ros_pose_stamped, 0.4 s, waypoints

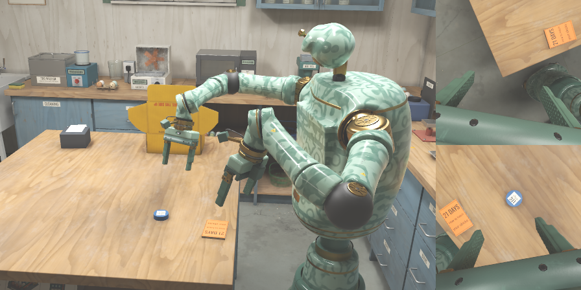R 528 -153 181, 19 23 -95, 81 -58 2, 84. L 392 229 250, 27 -14 -95, -73 -68 -11, 106. Base. Camera 568 1227 764, -12 -93 -35, -99 12 2
right_pose: {position: {x: 0.5281, y: -0.1534, z: 0.1812}, orientation: {x: -0.879, y: -0.452, z: -0.139, w: 0.061}}
right_gripper: {position: 0.0839}
left_pose: {position: {x: 0.3923, y: 0.2285, z: 0.2505}, orientation: {x: 0.902, y: -0.402, z: 0.155, w: 0.010}}
left_gripper: {position: 0.1057}
base: {forward: 0.0000, left: 0.0000, turn_left: 0.000}

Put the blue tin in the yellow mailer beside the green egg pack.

right_pose: {position: {x: 0.5872, y: -0.1355, z: 0.0809}, orientation: {x: -0.764, y: -0.635, z: -0.084, w: 0.076}}
left_pose: {position: {x: 0.4113, y: 0.1042, z: 0.1697}, orientation: {x: 0.798, y: -0.596, z: 0.085, w: 0.001}}
base: {forward: 0.0000, left: 0.0001, turn_left: 0.000}
